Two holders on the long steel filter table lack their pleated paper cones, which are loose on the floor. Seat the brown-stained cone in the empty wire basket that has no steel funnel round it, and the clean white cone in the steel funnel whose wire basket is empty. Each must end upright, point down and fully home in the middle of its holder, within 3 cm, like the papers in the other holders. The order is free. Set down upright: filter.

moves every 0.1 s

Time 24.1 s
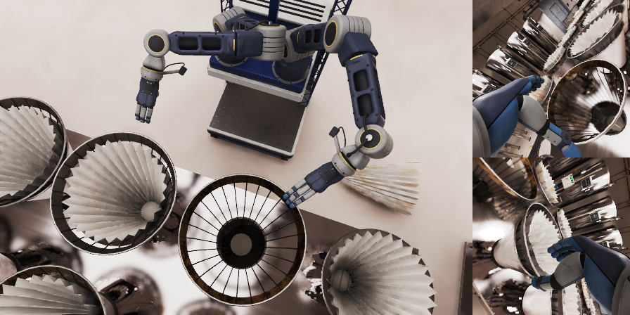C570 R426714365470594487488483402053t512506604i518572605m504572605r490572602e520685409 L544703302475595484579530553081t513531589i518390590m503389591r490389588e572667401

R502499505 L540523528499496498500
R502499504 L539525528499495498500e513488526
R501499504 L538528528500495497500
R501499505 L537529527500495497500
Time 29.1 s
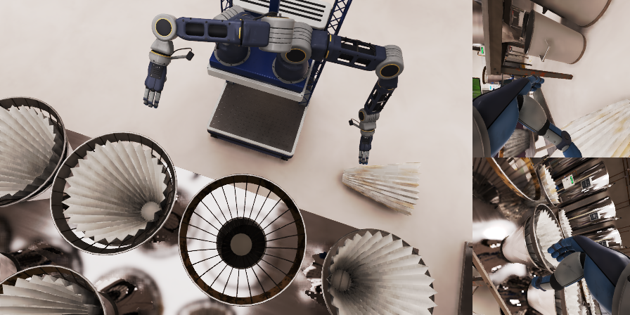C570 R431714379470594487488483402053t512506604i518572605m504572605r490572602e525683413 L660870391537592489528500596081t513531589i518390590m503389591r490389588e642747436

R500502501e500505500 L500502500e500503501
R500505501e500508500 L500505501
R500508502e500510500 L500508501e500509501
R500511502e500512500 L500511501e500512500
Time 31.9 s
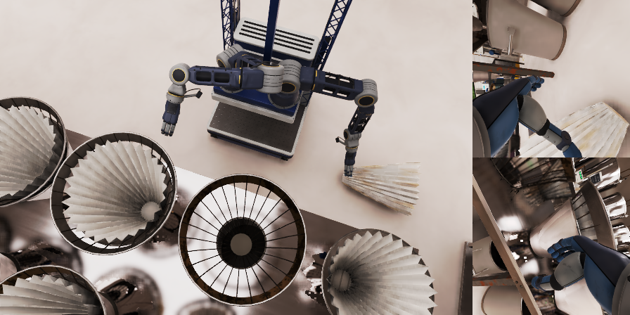C570 R431771379470594487488483402053t512506604i518572605m504572605r490572602e525738413 L660927391537592489528500596081t513531589i518390590m503389591r490389588e642803437

R500520501e500520500 L500520501e500521500
R500519501e500520500 L500519501e500520500
R500518501e500520500 L500518500e500519500
R500520501e500520500 L500519500e500521500
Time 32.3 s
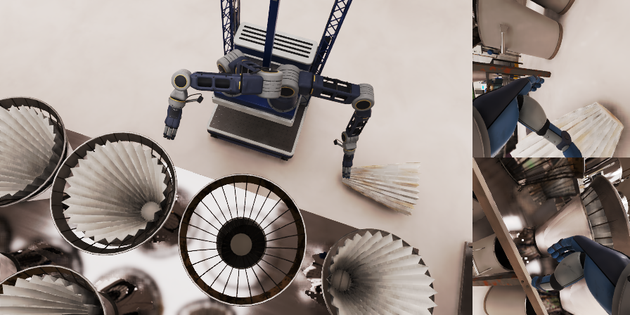C570 R431780379470594487488483402053t512506604i518572605m504572605r490572602e525747413 L660936391537592489528500596081t513531589i518390590m503389591r490389588e642812437

R500519501e500520500 L500519500e500520500
R500519501e500520500 L500520501e500521500
R499518501e499519500 L500518501e500519500
R499519501e499519500 L500518500e500519500
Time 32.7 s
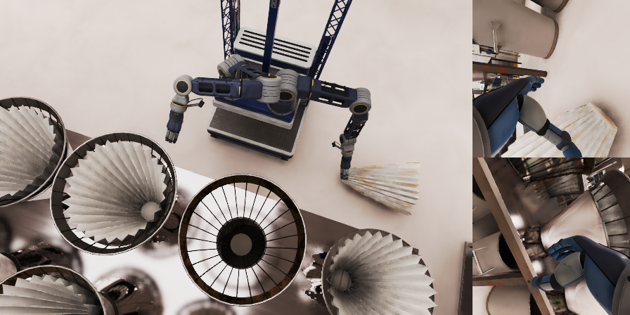C570 R431788379470594487488483402053t512506604i518572605m504572605r490572602e525755413 L660944391537592489528500596081t513531589i518390590m503389591r490389588e642820437

R500519501e500520500 L500518500e500520500
R500519501e500520500 L500519500e500520500
R500519501e500520500 L500519500e500520500
R500519501e500520500 L500519500e500520500
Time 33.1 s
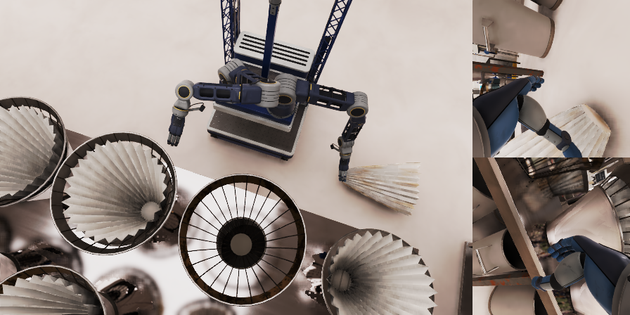C570 R431797379470594487488483402053t512506604i518572605m504572605r490572602e525764413 L660953391537592489528500596081t513531589i518390590m503389591r490389588e642829437

R500519501e500520500 L500519501e500520500
R500519501e500520500 L500519501e500520500
R500518501e500520500 L500518500e500519500
R500519501e500520500 L500518500e500519500
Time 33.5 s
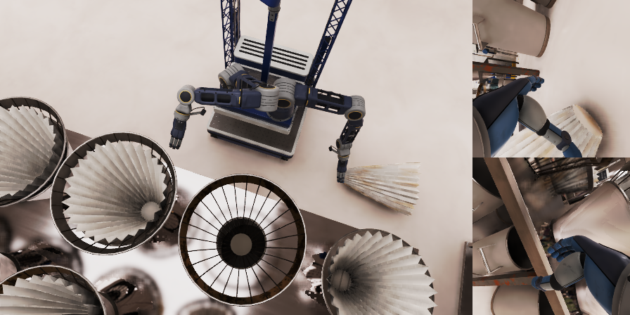C570 R431806379470594487488483402053t512506604i518572605m504572605r490572602e525773413 L660962391537592489528500596081t513531589i518390590m503389591r490389588e642838437

R500518501e499519500 L500518500e500519500
R500516501e499518501 L500516500e500517500
R499512501e499517501 L500512500e501513500
R499509501e499513501 L500508500e501510500
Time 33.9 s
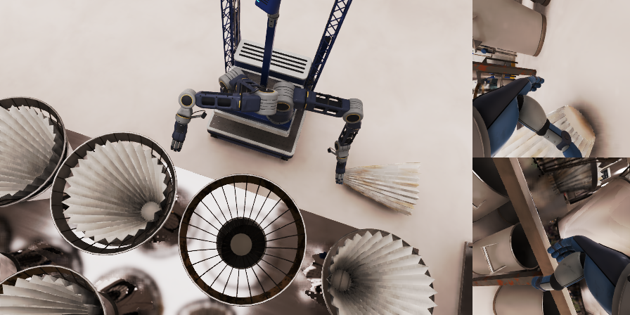C570 R431813379470594487488483402053t512506604i518572605m504572605r490572602e525781413 L660968391537592489528500596081t513531589i518390590m503389591r490389588e642845437

R500506501e500508500 L499506500
hold
hold
hold
hold
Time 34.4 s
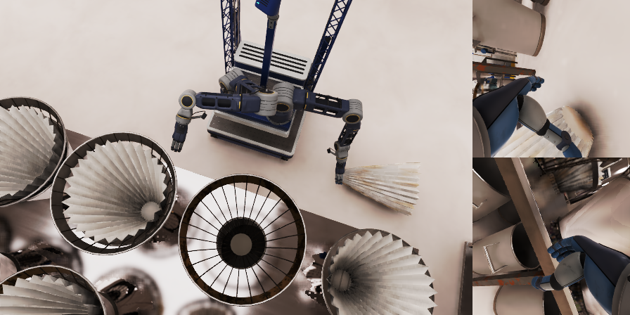C570 R431814379470594487488483402053t512506604i518572605m504572605r490572602e525783413 L660969391537592489528500596081t513531589i518390590m503389591r490389588e642846437

L502503501
L504506502
L506511503500501500500
L509515503
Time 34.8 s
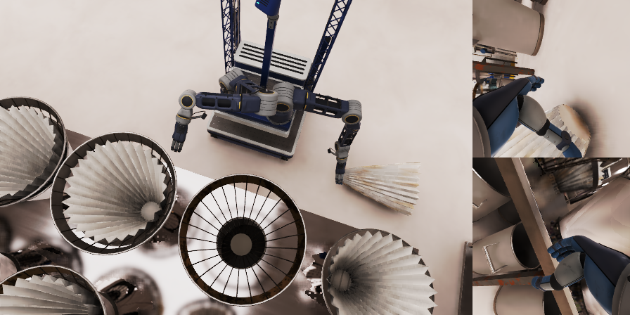C570 R431814379470594487488483402053t512506604i518572605m504572605r490572602e525783413 L661972392537592489529500596081t513531589i518390590m503389591r490389588e642850437

L511518503499501500500
L513519502499502500500
L514516501
L514512499
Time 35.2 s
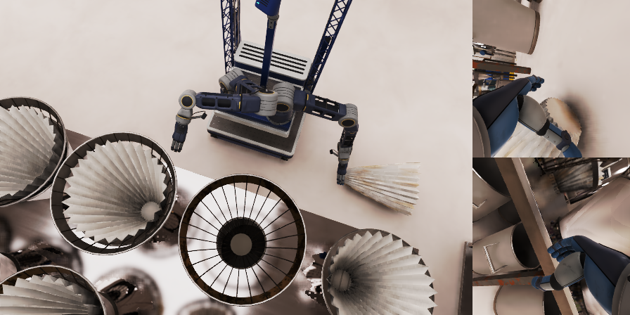C570 R431814379470594487488483402053t512506604i518572605m504572605r490572602e525783413 L667980392537592488531500595081t513531589i518390590m503389591r490389588e640859437

L514508497
L515505496
L514503496
L511502496
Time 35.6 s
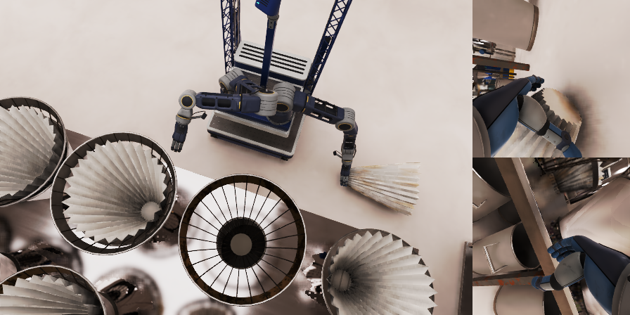C570 R431814379470594487488483402053t512506604i518572605m504572605r490572602e525783413 L673983391537592488531500595081t513531589i518390590m503389591r490389588e638864434

L508502497
L506500499
hold
hold
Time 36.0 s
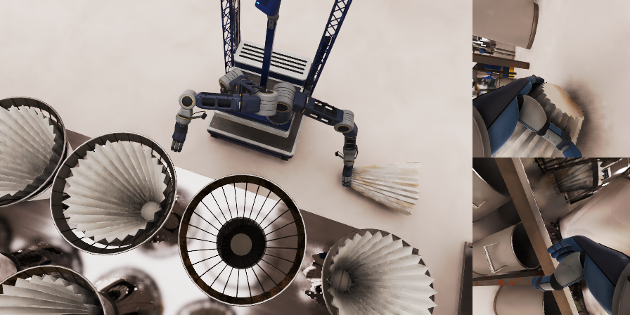C570 R431814379470594487488483402053t512506604i518572605m504572605r490572602e525783413 L675984390537592488531500595081t513531589i518390590m503389591r490389588e638866433

hold
Lt500494506i500512509m500512509r500512509
Lt500488509
Lt500489509i500513509m500512509r500512509
Lt500492506i500513508m500512508r500512508
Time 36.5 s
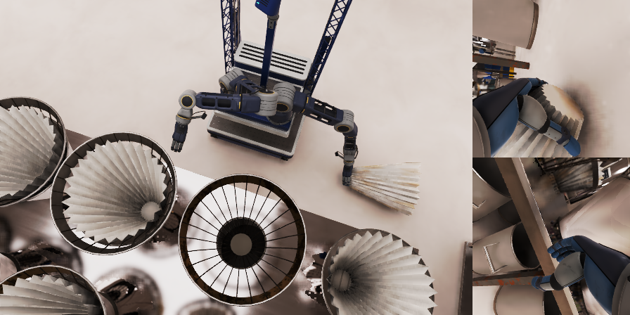C570 R431814379470594487488483402053t512506604i518572605m504572605r490572602e525783413 L675984390537592488531500595081t513522597i518402599m503401600r490399596e638866433

Lt500501501i500512507m500512506r500499500
L500500500t500509493i500512505m500513504
Li500513502m500513501r500497497
Lt500504495i500506501m501500500r500502501
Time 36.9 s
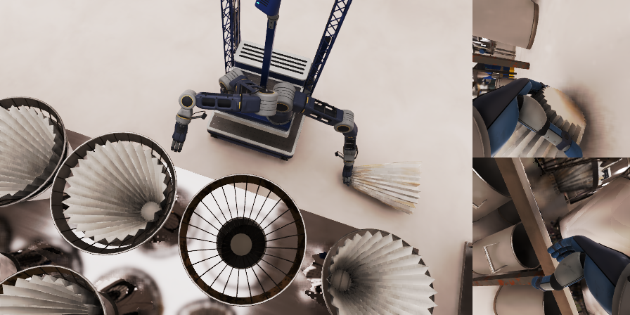C570 R431814379470594487488483402053t512506604i518572605m504572605r490572602e525783413 L675984390537592488531500595081t513529592i518417606m503413605r490399596e638866433

Lt500481509i500502500m500500501
Lt501464515i499509503m500504501r500505502
Lt502461513i499512503m500510501r500506502
Lt502475506i499516503m500515500r500505502
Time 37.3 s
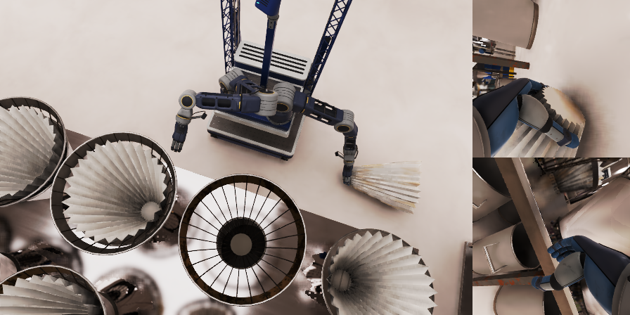C570 R431814379470594487488483402053t512506604i518572605m504572605r490572602e525783413 L675984390537592488531500595081t513516601i517415606m503412605r490404598e638866433

Lt501470505i500522502m500517500
Lt501469505i500521502
Lt500465505i500520501r500502501
Lt500464505r500503501
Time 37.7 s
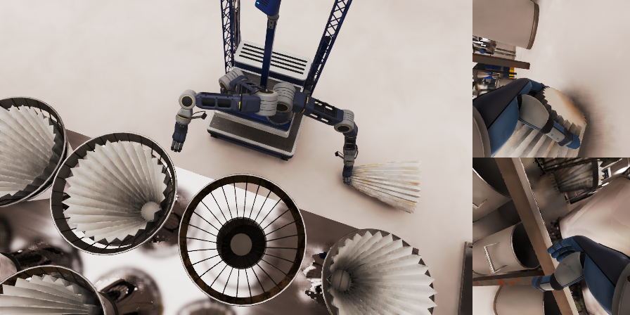C570 R431814379470594487488483402053t512506604i518572605m504572605r490572602e525783413 L675983390537592488531500595081t513516601i518418606m503414605r490408600e638866433

hold
Lt500464504i499522501m501517500r500502501
Lt499463503i499524501m501518500r500506502
Lt499463503m501519500r500511503
Lt499462503i500526501m501520500
hold
L500501499500500500500t499460502i500527500r500509502
hold
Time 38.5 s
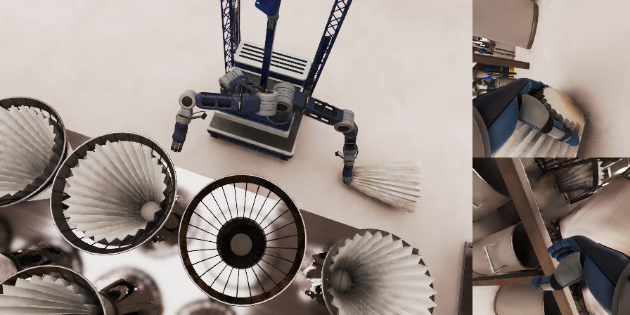C570 R431814379470594487488483402053t512506604i518572605m504572605r490572602e525783413 L675983390537592488531500595081t514514602i518417606m503413605r490411601e638866433

Lt498461502m501521499
L498500499
L495499499
L490498498t496462502m501521500
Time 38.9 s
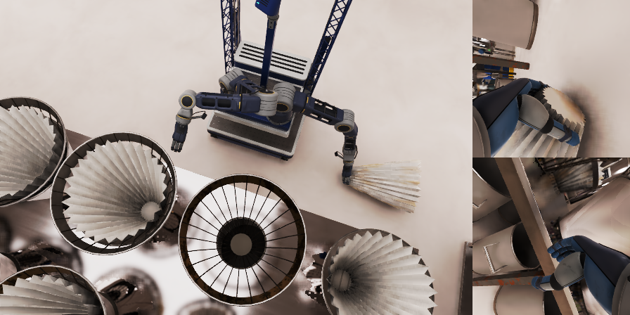C570 R431814379470594487488483402053t512506604i518572605m504572605r490572602e525783413 L674983390537592488531500595081t514514602i518417605m503413605r490411601e638865433

L484496497
L477495495500498500500e505488509
L470495493500495500500e505488510
L463495492499493500500t495464502i499529501m501523500e503489502
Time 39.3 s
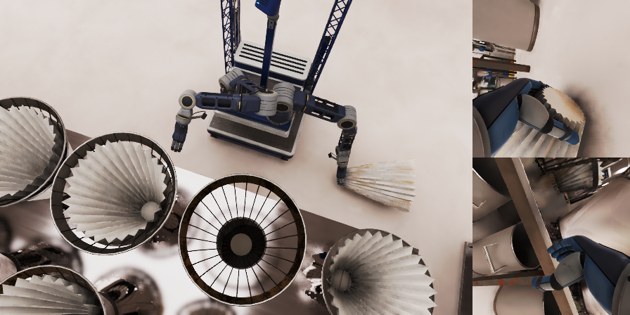C570 R431814379470594487488483402053t512506604i518572605m504572605r490572602e525783413 L663982387538592490526500597081t514513602i518416605m503413605r490411601e640861435

L458497491499491501500e500492491
L456498490500490501500e497494480
L457499491500489500500e494497474
L456500491501488500500t495464502i500527500m501521499e491502471
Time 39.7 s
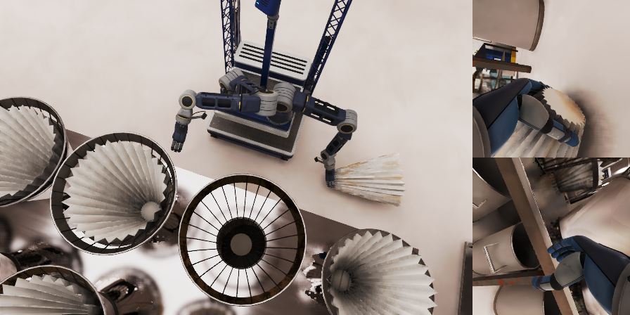C570 R431814379470594487488483402053t512506604i518572605m504572605r490572602e525783413 L644981383538592495511501599081t513514602i517417606m503414606r490411602e639858428

L456499491501488500500e490504473
L456499491500489500500
L456500491500489500500
L456500491500488500500t495466502m501522499r500509502
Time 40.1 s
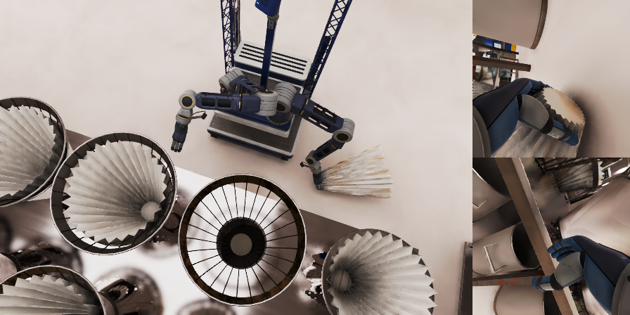C570 R431814379470594487488483402053t512506604i518572605m504572605r490572602e525783413 L625981379539592503493500600081t513513602i518417605m503413606r490411601e634861417

L456499491500488500500e486514480
L458500492500490500500e486517484
L462502492500492500500e485518485
L467503493500495499500e486517487
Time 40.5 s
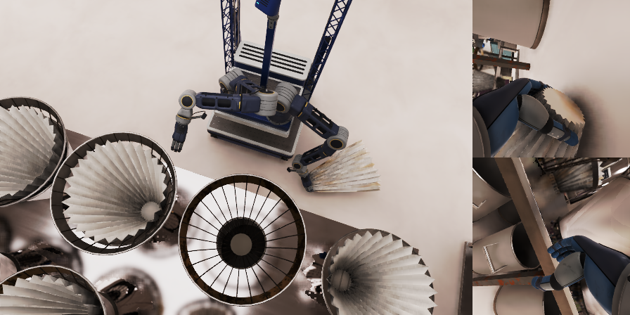C570 R431814379470594487488483402053t512506604i518572605m504572605r490572602e525783413 L607982376538592508479500598081t512513602i518417605m503413606r490411601e628868409

L473503494500497500500t495467502r500510502e488515491
L481503496
L489502497
L494502499
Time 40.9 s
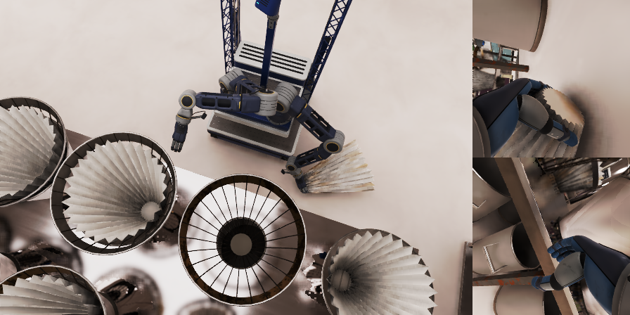C570 R431814379470594487488483402053t512506604i518572605m504572605r490572602e525783413 L600983374538592509477500597081t511513602i518417605m503413606r490411601e624872406

L497501500500500500500t497468502
L498501500
hold
Lt499468503m501523500
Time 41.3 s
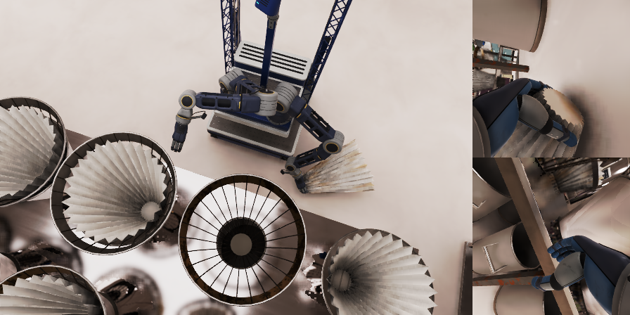C570 R431814379470594487488483402053t512506604i518572605m504572605r490572602e525783413 L599983374538592509477500597081t510513602i518417606m503413606r490410601e623873405

L500499500500500500500
hold
Lt500468503i499528500r499511503
hold
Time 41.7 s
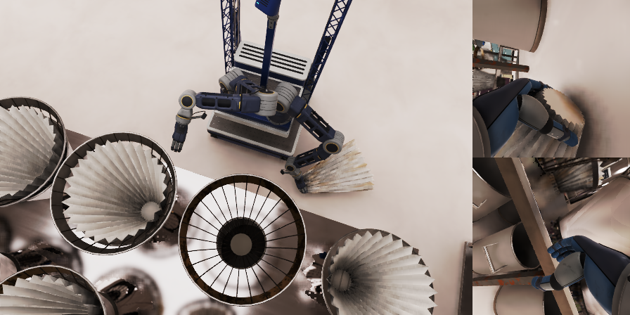C570 R431814379470594487488483402053t512506604i518572605m504572605r490572602e525783413 L599983374538592509477500597081t512514602i518417606m503414606r490411602e623873405

L500499500
Lt499468503r500509502
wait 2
Lt499477504i500519501m501515500r500506501
Lt499494502i500506501m500505500r500502501
Lt500501499i500499500m500499500r500499500
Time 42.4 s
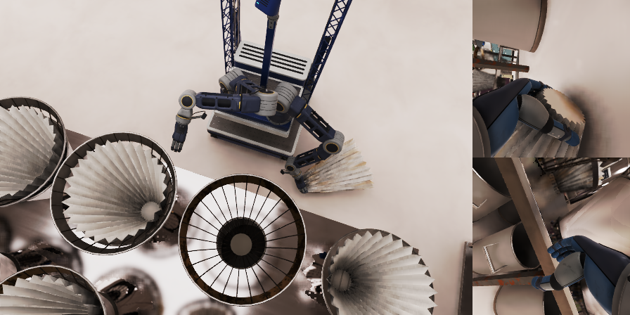C570 R431814379470594487488483402053t512506604i518572605m504572605r490572602e525783413 L599983374538592509477500597081t514515602i517417605m503414606r489411602e623872405

Lt499503498i500497500m500497499r500496499
Lt500504497i500494499m500494498r500494498
Lt499511493i500478488m500482489r500485491
Lt499515488i500477486m500481488r500484489
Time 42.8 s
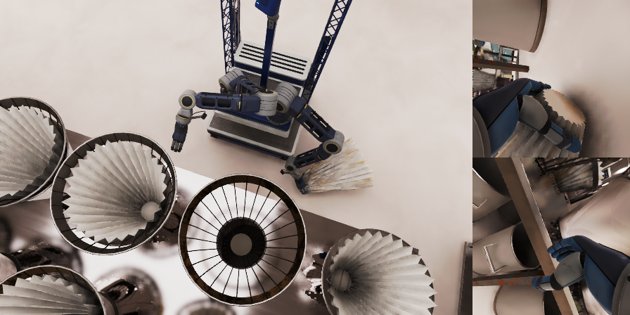C570 R431814379470594487488483402053t512506604i518572605m504572605r490572602e525783413 L599983374538592509477500597081t513523597i517404601m503403601r489401598e623873405

Lt499512490i500482488m500486490
Lt500506494i500490492m500491493r500492493
Li501493493r500495496
Lt500500499i501494493
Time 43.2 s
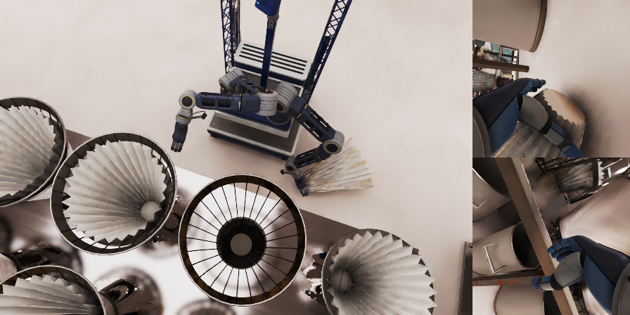C570 R431814379470594487488483402053t512506604i518572605m504572605r490572602e525783413 L599983374538592509477500597081t513532589i517392594m503390591r489390589e623873405

hold
hold
Li500501499
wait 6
L499499500
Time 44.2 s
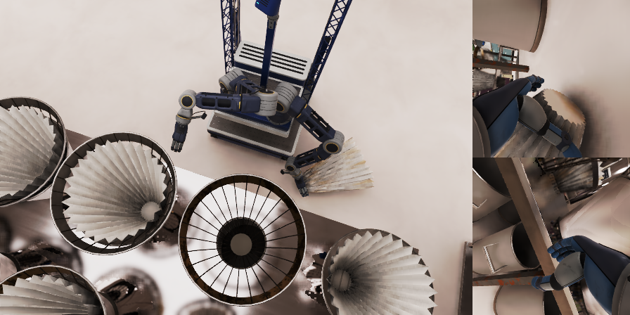C570 R431814379470594487488483402053t512506604i518572605m504572605r490572602e525783413 L599983374538592509477500597081t513531589i518390589m503390591r489389588e623873405

L496500500
L492499499
L487495497
L482490496
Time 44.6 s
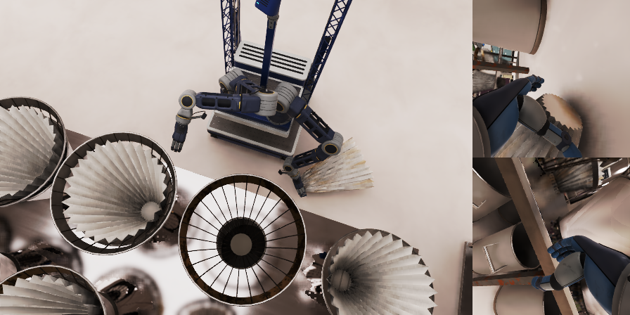C570 R431814379470594487488483402053t512506604i518572605m504572605r490572602e525783413 L595982373538592509477500597081t513531589i518390589m503390591r489389588e622873403

L478481495e497495492
L479472495e500488492
L483462496e503480492
L488457497e506473493
